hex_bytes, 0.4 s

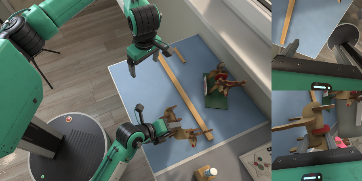R 106 703 212, 75 59 30, 57 -81 15, 45. L 1 559 405, -1 100 -2, -77 -2 -64, 99. Base. Camera 798, -5 88 48, 100 6 0

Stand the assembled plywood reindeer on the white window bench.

81672971545C7FF790AD98008008008008008001AC800800800
